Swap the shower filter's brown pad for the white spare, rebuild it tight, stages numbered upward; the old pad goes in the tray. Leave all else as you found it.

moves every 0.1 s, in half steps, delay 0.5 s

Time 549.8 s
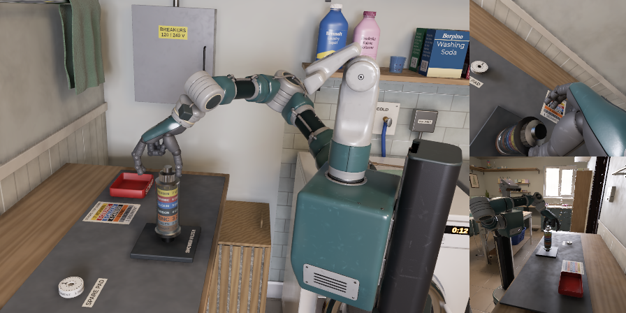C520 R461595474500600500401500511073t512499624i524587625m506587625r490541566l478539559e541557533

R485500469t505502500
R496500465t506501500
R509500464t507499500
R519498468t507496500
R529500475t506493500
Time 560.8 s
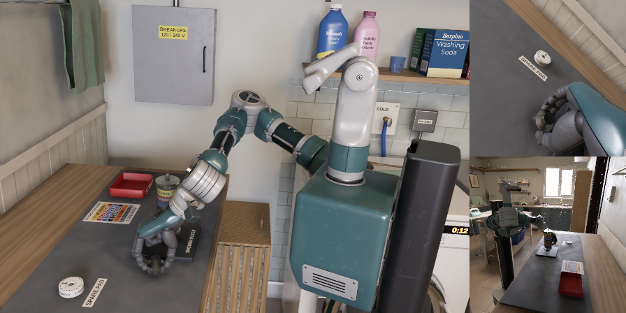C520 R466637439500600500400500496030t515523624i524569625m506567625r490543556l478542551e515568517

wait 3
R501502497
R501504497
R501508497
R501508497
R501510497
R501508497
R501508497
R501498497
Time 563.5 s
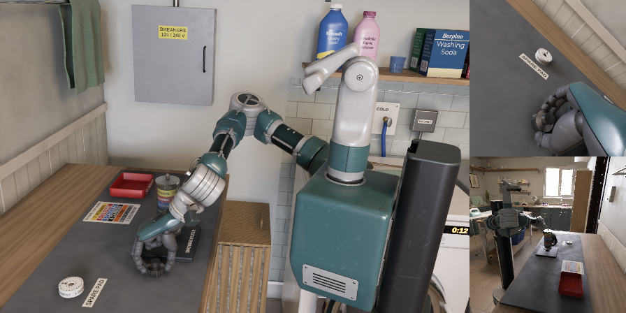C520 R465639440500600500400500496036t515520624i524571625m506570625r490543556l478542551e515569517

Rr500500502
Rr500500502
Rr500500502l500500502
R501498497r500500502
R501484497r500500502
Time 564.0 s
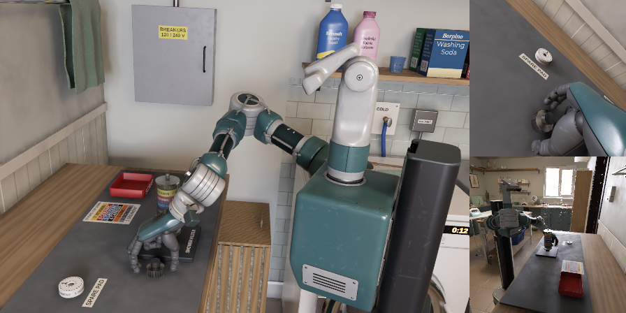C520 R465640440500600500400500496069t515505625i524589626m506589625r490540561l479539556e515569517

R501468497r500500502
R502444499500502500500
R501426502
R500408511500506500500e531450507
R502398521500510500500e539448510
R504396535500512500500e548452517
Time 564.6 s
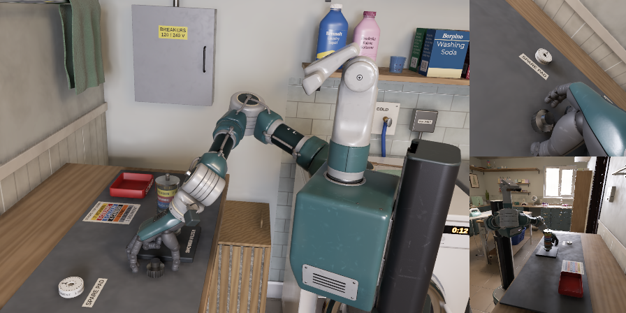C520 R465637439500600500400500496071t515504625i523590626m506590625r490540565l478539560e515568518

R505402548500514500500
R505410563500514500500
R505420574502514499500
R505432580502512499500
R506442578500510500500
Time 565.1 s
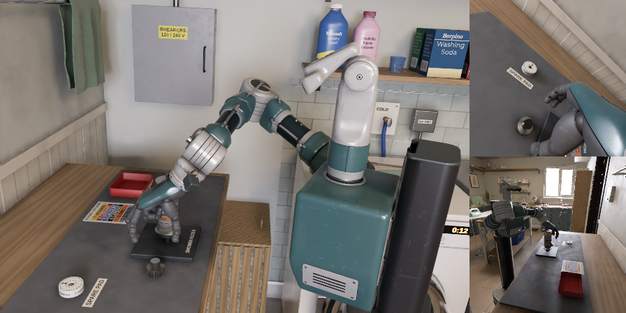C520 R466619442500600500400500501071t515504625i523590626m506590625r490540566l478539560e522558519

R506460560500508500500e544498527
R504476540
R502490516502502499500
hold
hold
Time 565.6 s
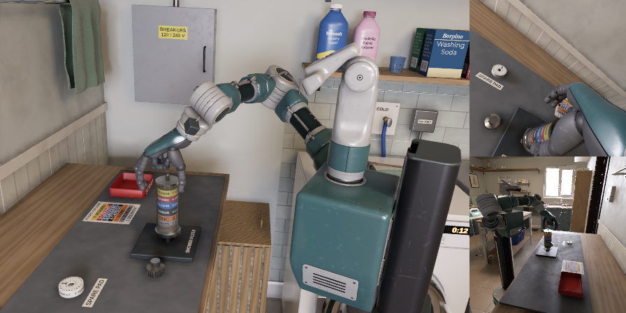C520 R467595461500600500401500513071t515504625i523590626m506590625r490540566l478539560e539552529

hold
hold
hold
R501510497
R501522497
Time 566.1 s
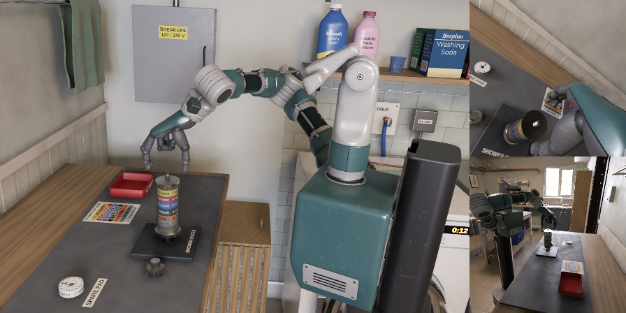C520 R468590469500600500401500516071t515504625i523590626m506590625r490540566l478539560e543552531

R503536497
R503544497
R503538497
R500526496
R500512496
hold
R501500497
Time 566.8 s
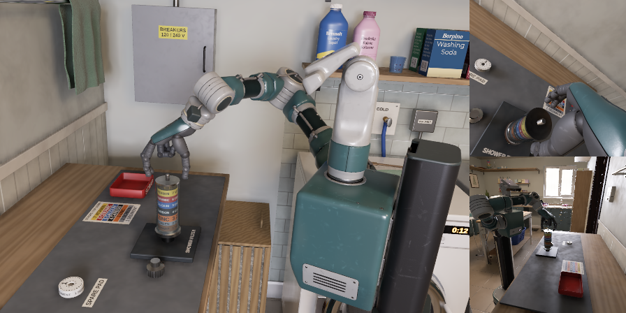C520 R468596469500600500401500516071t515504625i523590626m506590625r490540566l478539560e542554532

hold
Rt500502500i500498500m500497500
R501500497t500504500i500496500m500495500
Rm500495500
Rt500504500i500496500m500495500
Rt500504500i500496500m500495500
Rt500504500i500496500m500495500
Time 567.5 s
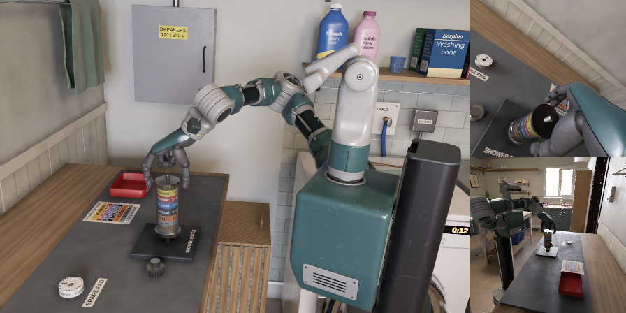C520 R468601469500600500401500516071t515504625i523590626m506590625r490540566l478539560e541556533

Rt500504500i500496500m500495500
Rt500504500i500495500m500495500
Rt500499500m500499500
Ri500495500
Rt501513499i500495499m500494498r500500499l501500499
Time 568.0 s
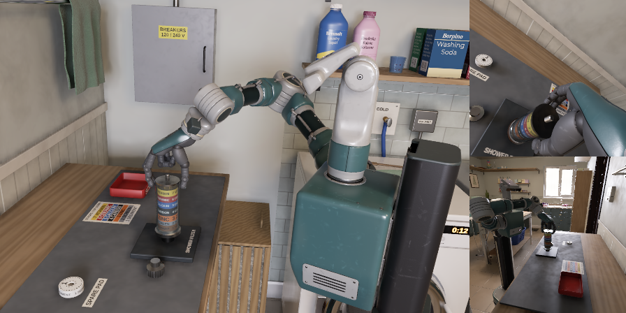C520 R468601469500600500401500516057t515510625i523583626m506581625r490540566l478539560e541556533

Rt502527495i499488498m500487496r500500497l501500497
R503496497t503537491i498483497m500482495
R501484497i498482497r500500497
R499468498t502536491i498480496m500480495r500500497l501500497
R500442496e511476491
R502424495r500500497e512468488
R500412496t502537490r500500497l500500498e512468486
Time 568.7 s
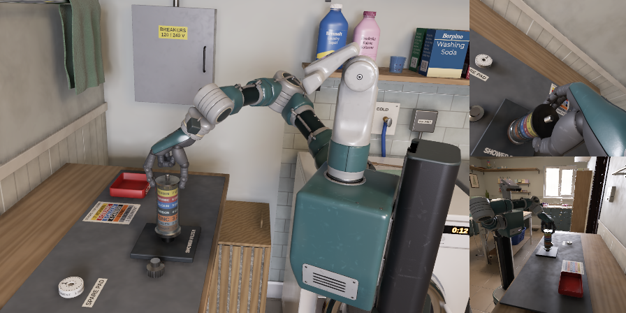C520 R468601469500600500401500516052t515512624i524579625m506578625r490540565l479539559e541556533

R501412497
R499428498
R499432498t503537490r500501498l500501498
R501430497
R501426497
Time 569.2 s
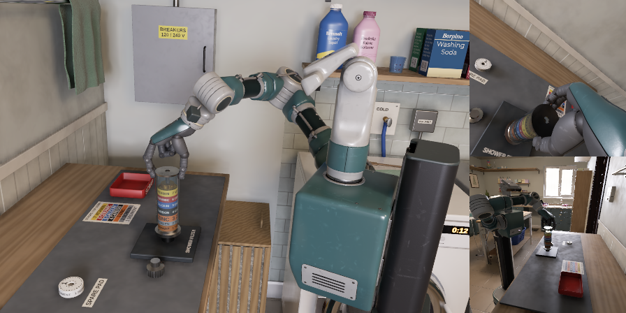C520 R468592469500600500401500516050t515513625i524578625m506577626r490540561l480539555e543552532

R497432497r499501499l500501499e502474480
R488442496
R462468498
R435498499500498500500r500502499l500501500
R416532502
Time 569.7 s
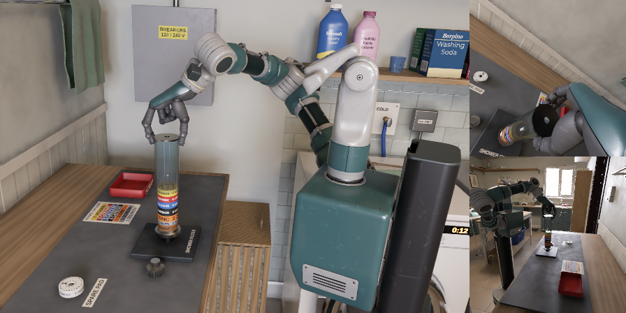C520 R468572469500600500401500516050t515513625i524578625m506578626r490540557l479540552e544546527

R415556503501498502500
R422574500501498502500e456534494
R432584498501496502500e460536497
R445592497e464542502
R454598500500498500500e468546507
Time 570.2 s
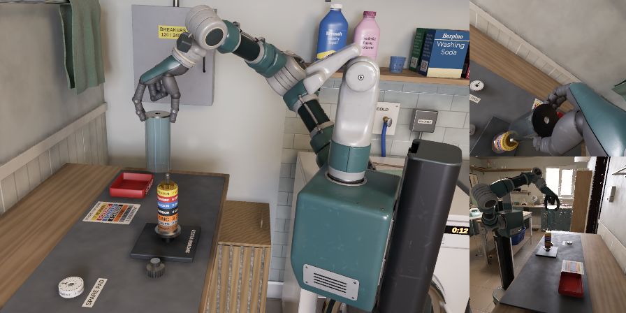C520 R461561469500600500401500516050t515513625i524578625m506578626r490541556l478541551e539542521

R465604499500498500500e474548511
R475604497e479546513
R486594497501498502500e486542512
R494578496e490536513
R498556496e493528509
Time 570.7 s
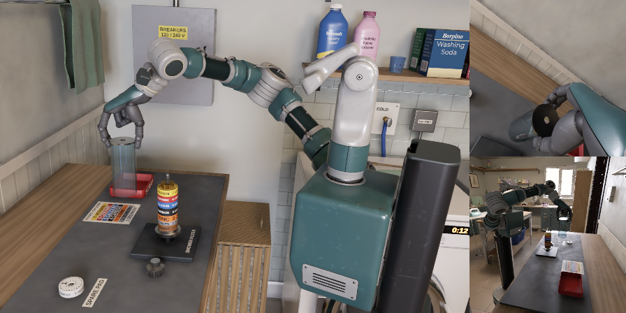C520 R441580470500600500401500513050t515513625i524578625m506578626r490543556l478542551e528551520

R501536497e496518506
R501516497e499510503
Re498504501
hold
R501498497t504537490
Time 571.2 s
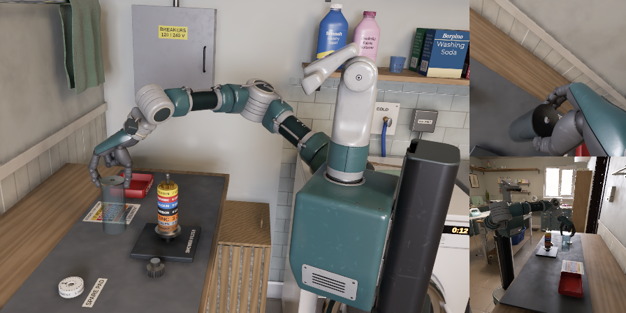C520 R434607471500600501401500512050t515513625i524578625m506578626r490543556l478542551e522562523

hold
R501502497
R501506497
R501508497
R501508497
